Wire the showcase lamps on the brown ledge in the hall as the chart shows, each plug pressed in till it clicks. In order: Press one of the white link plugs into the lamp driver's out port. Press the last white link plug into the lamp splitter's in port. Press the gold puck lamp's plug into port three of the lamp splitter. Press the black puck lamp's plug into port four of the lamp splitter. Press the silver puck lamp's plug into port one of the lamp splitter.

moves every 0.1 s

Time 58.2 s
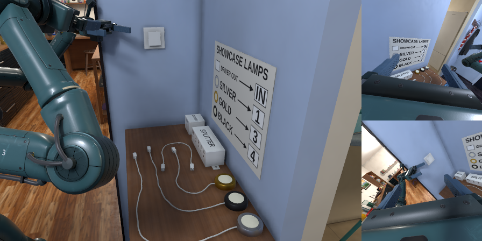C524 R437505424519514597589540477110e464553335 L448524489585507448448499415110e347571517

hold
B495500502
B483498506
B468496511
B455495516
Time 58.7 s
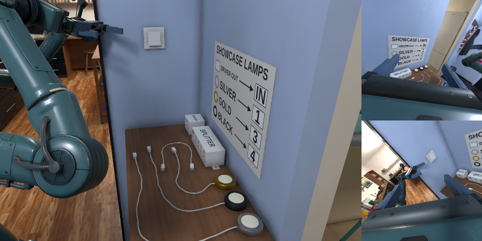C524 R429505421517514598589540479110e459553333 L439524486586507450450499414110e339571513

B447494519
B446494520
B451495518
B462496514
B477497509
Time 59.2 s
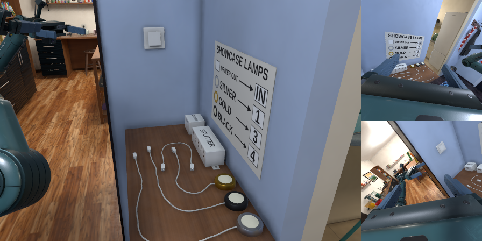C524 R406505409511514598590540484110e442553324 L411523476589507456455499410110e310571496

hold
B504503505
B511509511
B516515519
B521520526
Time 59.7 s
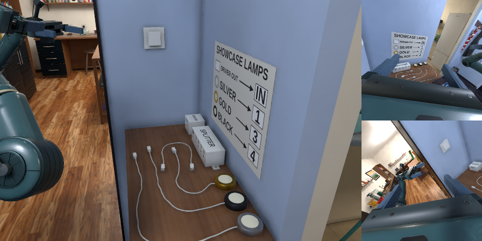C524 R406505419506514599591540488110e443553332 L408524486591507460459499409110e305571499

B525525533
B529529538
B533532542
B535535546
B537537549
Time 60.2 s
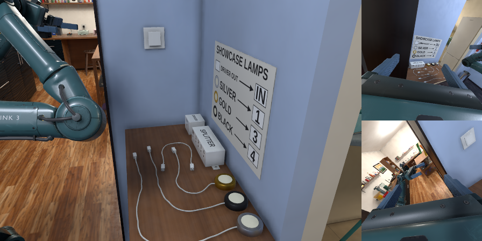C524 R400505456491514599591540503110e450553373 L392524522596507474474499403110e289571518

B538538550
B539538550
B538538550
B536536548
B534533544
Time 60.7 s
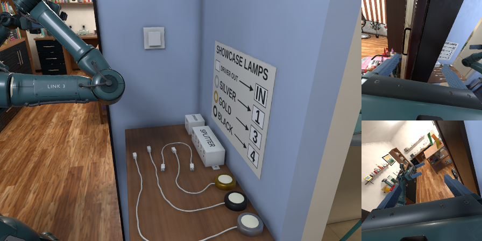C524 R386505498473514595589540519110e450553426 L365524561599507492492499400110e265571539

B531530540
B527527535
B523522529
B518517523
B513511516
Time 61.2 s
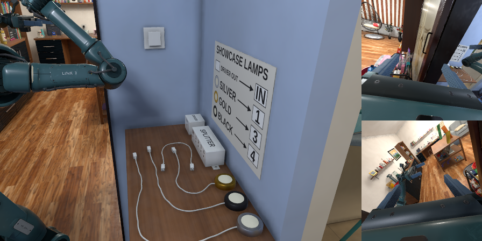C524 R373505523462514592587540529110e445553461 L346524583600507504504499400110e247571550

B507506509
hold
hold
hold
hold
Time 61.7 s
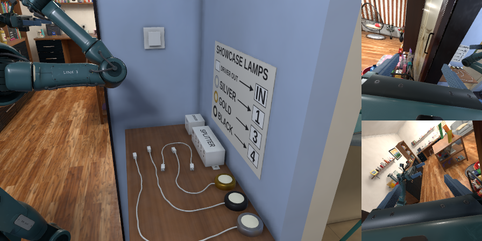C524 R373505524462514591586540530110e444553465 L345524584600507505505499400110e245571551

hold
hold
hold
R512508495494504503497
R525517490488508507492
R538525484483512510500
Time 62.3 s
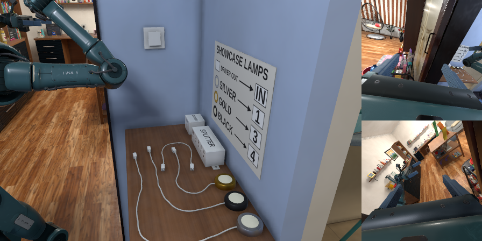C524 R377508522466520592586547522102e446553461 L344524584600507505505499400110e245571551

R545531481478515512494
R550534478475517513500
R552536477475518513495
R552537476476519513500
R551537475476521513495
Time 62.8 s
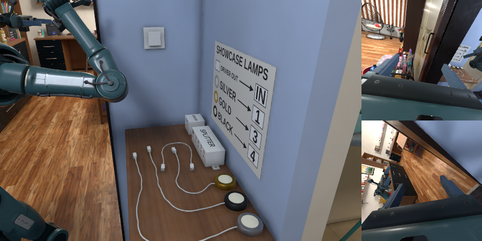C524 R404526510485552584570565472091e451556435 L344524584600507504505499400110e245571551

R551537475478523512500
R550537475480524511494e494494451
R549537475481525511500e492495459
R548536476481525510495e494503475
R548536475482526510500e495512488
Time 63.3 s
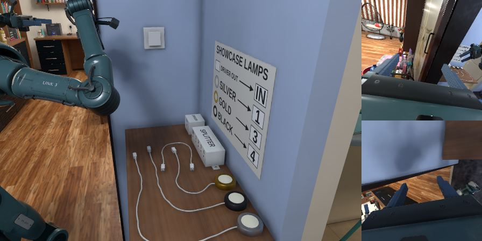C524 R430546497502579562532558425075e448555412 L344524584600507504505499400110e245571551

R548537474482527509495e495510487
R548539474483529508500e494503483
R548538474484530506495e495501485
R548538474485530505500e495501486
R547538475486530505495e496499490
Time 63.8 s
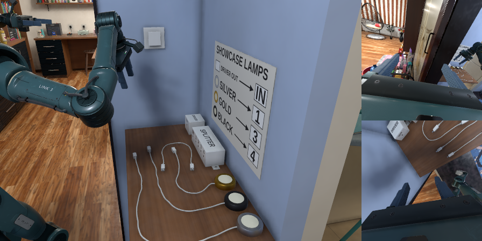C524 R456566483513594531479533408065e445558405 L344524584600507505505499400110e245571551

R546538474486531504500
R545538474486531504495
R545538475487530502500
R543538476488529501495
R541537477488529500500
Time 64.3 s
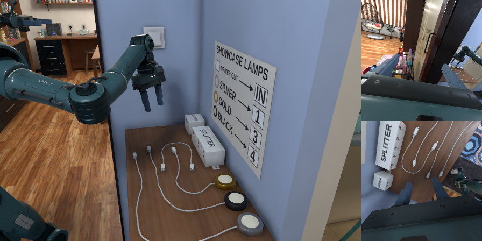C524 R480587470513599499430509429050e445554403 L344524584600507505505499400110e245571551

R540537477489528499496e505439511
R539535477490527498500e504435526
R536533478490526498496e505451542
R535530480491524497500e506475547
R533529482492523497500
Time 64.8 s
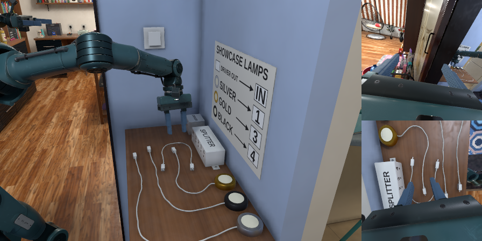C524 R499605458508596474404500470042e448527420 L344524584600507505505499400110e245571551

R528525484493520498500
R523520487494516498500
R514512492497509499500
R506505496499503499503
hold
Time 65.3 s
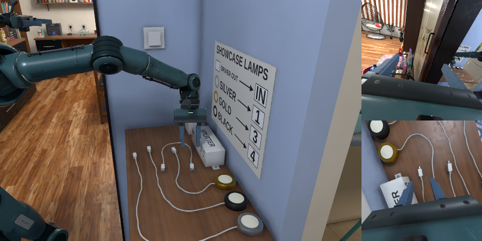C524 R509614453502593464400500494045e450533435 L345524584600507505505499400110e245571551

R500499499500500500495
R500500500
hold
hold
hold
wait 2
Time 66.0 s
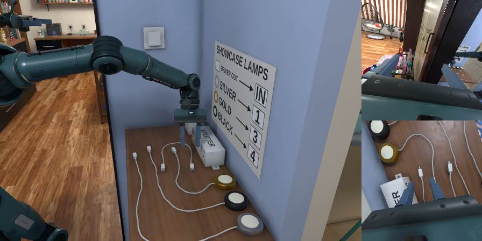C524 R509614453502593464400500494040e450533435 L344524584600507505505499400110e245571551

R501510496500501499495
R501521492500501500490
R501523491e500505512
R500518494e498496525
R501508496500501499500e496492526
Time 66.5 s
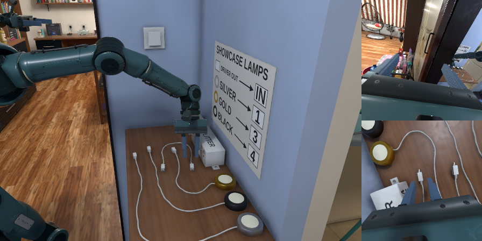C524 R510623450501593464400500495030e450534441 L345524584600507505505499400110e245571551

Re497494516
hold
hold
hold
R500500500
R501501499
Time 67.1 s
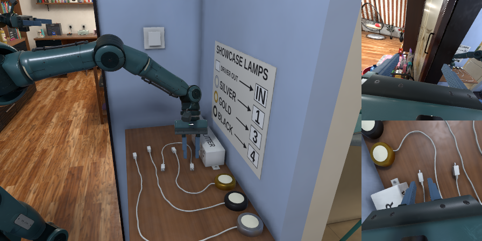C524 R510623450502593464400500496030e450533445 L344524584600507505505499400110e245571551

hold
R500501499
hold
hold
R500499501500500499485
R500492503
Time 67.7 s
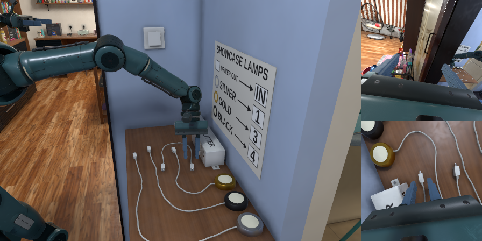C524 R510623450502593464400501496024e450533444 L345524584600507505505499400110e245571551

R498484505500500500512
R492475505
R485469502500500501521
R476469495
R470473489500500500504
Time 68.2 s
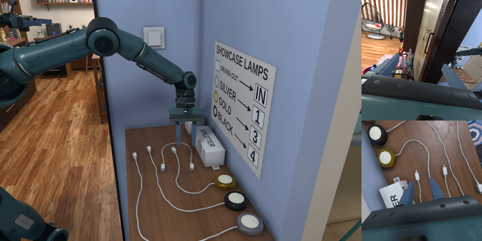C524 R504610450502594465400501496039e447519440 L344524584600507505505499400110e245571551

R470478487
R474481488
R479485491
R485489494
R492495496
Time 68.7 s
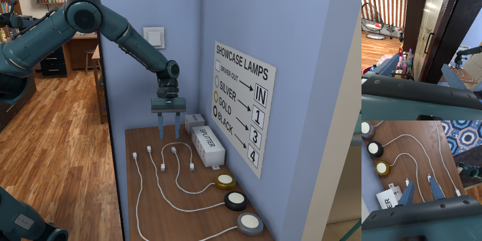C524 R491600445503594465400501496040e440504431 L344524584600507505505499400110e245571551

hold
hold
R500500500
hold
R500499499
R502498497
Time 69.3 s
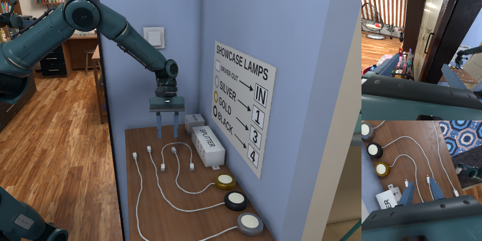C524 R490600444502593464400501496040e439503431 L344524584600507505505499400110e245571551

R505497494501500500500e502505487
R508497490e503508478
R511496487501500499500e504511475
R513496485501500499500e504513473
R513498483e504518470
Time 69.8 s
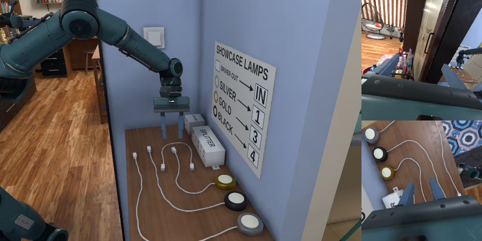C524 R495598438503594466400501496040e441508420 L344524584600507505505499400110e245571551

R514501482501500499500e505524468
R513505483501500499500e505530469
R513508486e505536472
R512511489501501500500e505539477
R510513494e505541483
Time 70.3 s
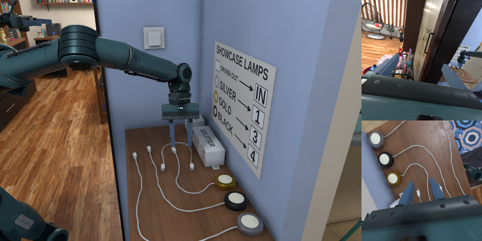C524 R502600430503595468400502497040e443525405 L344524584600507504505499400110e245571551

R508515500e506543491
R507516507499500500500e507546499
R506515513
R505514519499500500500
R503511523498500501500e505539519
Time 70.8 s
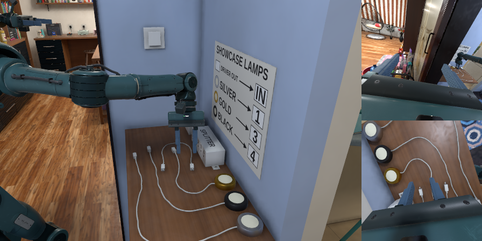C524 R505608434502595468400501497040e446548405 L344524584600507505505499400110e245571551

R501507527
R501502530
R499500529498499499500
R499497527
R499496523
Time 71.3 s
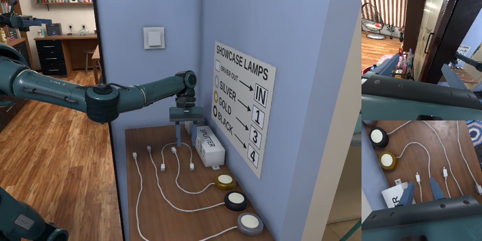C524 R505610449501594465400500496040e449561418 L344524584600507505505499400110e245571551

R499496518499500500500
R499497513
R499498507
hold
hold
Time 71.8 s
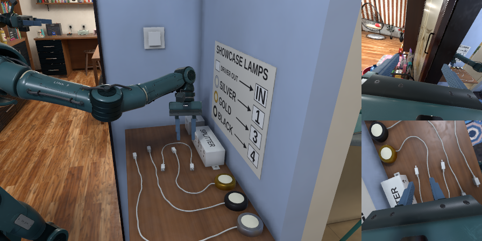C524 R505608455501593464400500496040e449563424 L344524584600507505505499400110e245571551

hold
R501502500500500500497
R503510497
R506520493500499500494
R509528489
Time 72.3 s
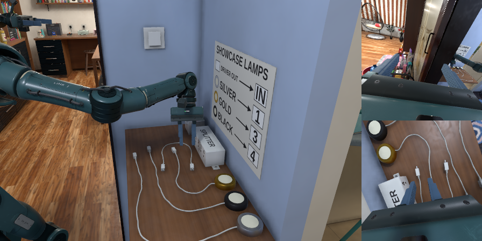C524 R507614452501593464400500496031e449564424 L344524584600507505505499400110e245571551

R511531487
R508529487
R504524489
R502518491
R501513493500500500503
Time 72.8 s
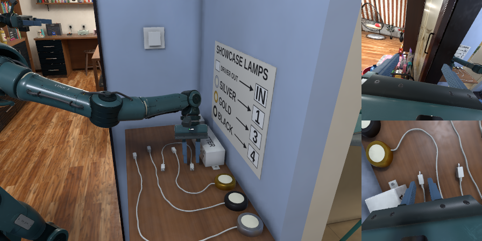C524 R510627447501593464400500496031e448568424 L344524584600507505505499400110e245571551

R500508496
hold
R500500500500500500496
hold
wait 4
R500501500
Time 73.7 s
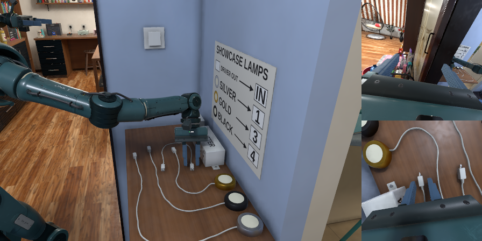C524 R510629446501593464400500496030e448568424 L344524584600507505505499400110e245571551

R500503499
R500504499
R500504500
R500503500
R500503500
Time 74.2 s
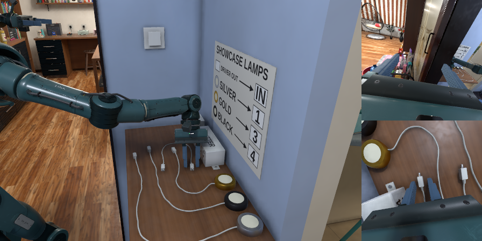C524 R510630446501593464400500496030e447569424 L344524584600507505505499400110e245571551

R500504500
R500500500
hold
hold
hold
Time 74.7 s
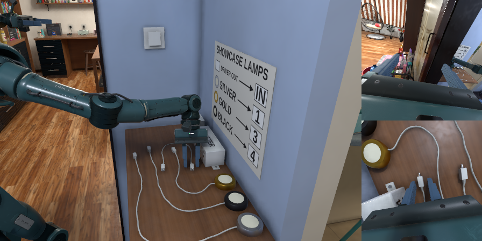C524 R510630446501593464400500496030e447569424 L344524584600507505505499400110e245571551

hold
hold
R500500500500500500470
hold
hold
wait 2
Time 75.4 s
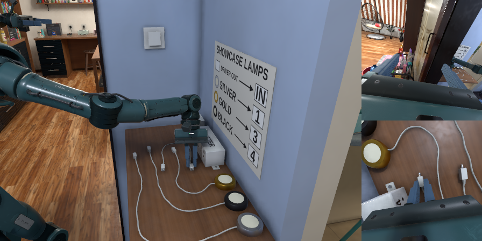C524 R510630446501593464400500496012e447569424 L344524584600507505505499400110e245571551

hold
hold
hold
R500491501
R500481503500498499500
R497476512500491500500
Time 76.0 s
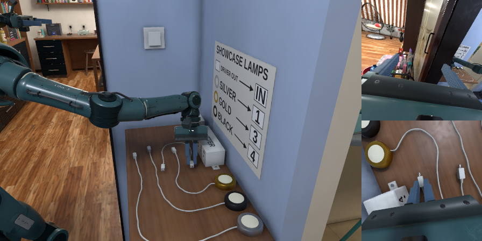C524 R510626446502593464400501495012e448567422 L345524584600507505505499400110e245571551

R493477524500482501500
R490483534500475500500
R489491539500471500500
R488495541500469501500
R488497542501469501500
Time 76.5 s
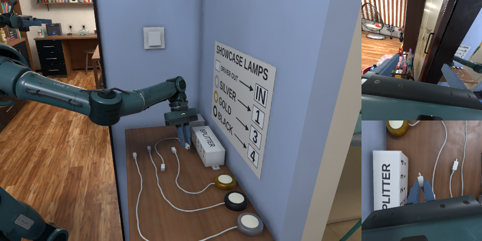C524 R505618464518593469413500450012e448566422 L344524584600507505505499400110e245571551

R488498543501469500500
R488499543500469500500
R487501543500469501500
R487502543500469501500
R486504543500469500500
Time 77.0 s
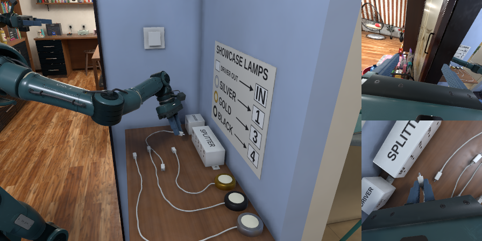C524 R498618487532593484455500411012e448568428 L345524584600507505505499400110e245571551

R486505543500469500500
R486506542500469500500
R487507540500471500500
R490508535500475500500
R494508528500480501500
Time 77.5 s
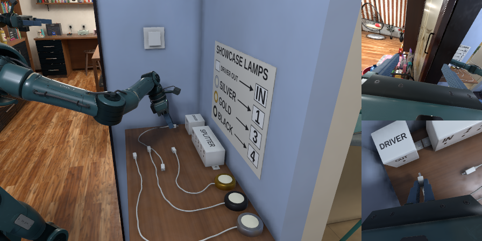C524 R492621509537593503508500400012e447572436 L344524584600507505505499400110e245571551

R501507518500487500500
R507506509501494500500
R506504503
R503501500500500500500
hold
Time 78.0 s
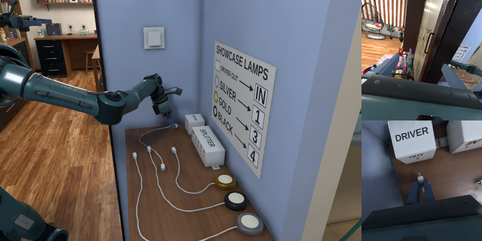C524 R493624514536593508520500402012e446573440 L345524584600507505505499400110e245571551

hold
hold
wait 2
R507499501500501500500
R515499502
R516499503500501500500
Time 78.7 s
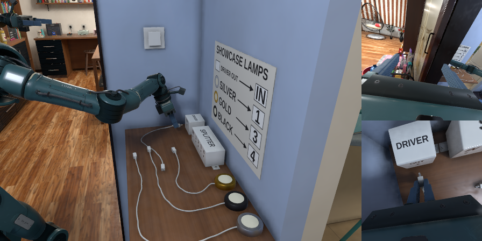C524 R497624515536593507519500402012e446573442 L344524584600507505505499400110e245571551

R513499502
R510499502
R508499502
R508500501
R508500501
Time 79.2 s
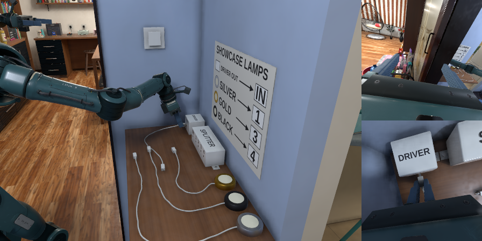C524 R502623515536593507519500402012e446572446 L344524584600507505505499400110e245571551

R508500502
R508500502
R508500502
R507500502
R503500501
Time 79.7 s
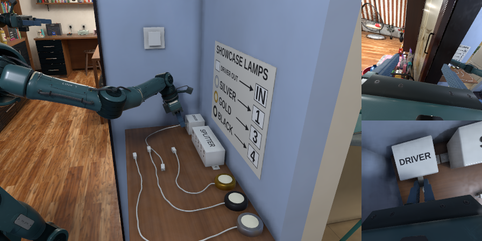C524 R504623516535593506519500402012e445572448 L344524584600507505505499400110e245571551

R500500500
R499500500
R498500500
hold
hold
R498500500500500501514
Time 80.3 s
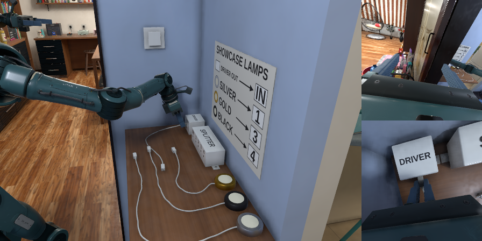C524 R504623515536593507519500402012e446572447 L345524584600507505505499400110e245571551

hold
hold
hold
R497496499
R491488498
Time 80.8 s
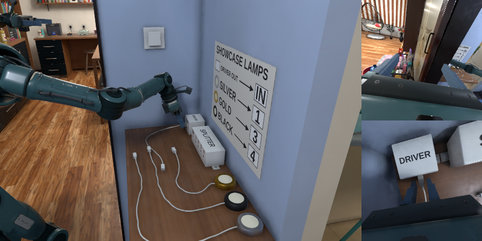C524 R503623515535593507519501402026e446572446 L345524584600507505505499400110e245571551

R487483490500506499505
R486483476500515499500
R488487465500523499507
R490492459500529499500
R491495456500531499503
